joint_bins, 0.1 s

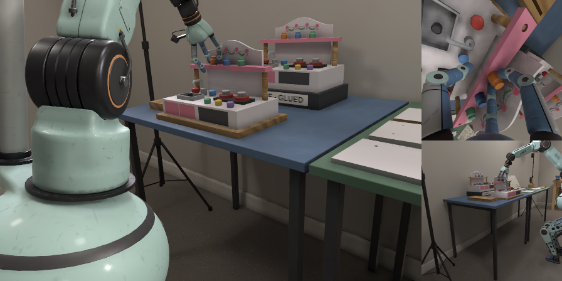R joints -38 29 74 -30 48 53, 565 344 953, 46 1 -89, 89 -1 46, 41, tips 0 -45 147, 17 10 148, -17 10 148. Torso joints 155. Base. Camera -242 -501 1060, 64 70 -32, 72 -69 -7

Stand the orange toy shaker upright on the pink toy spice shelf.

128 128 128 128 128 128 46 128 128 128 128 128 128 128 128 128 128 128 128 128
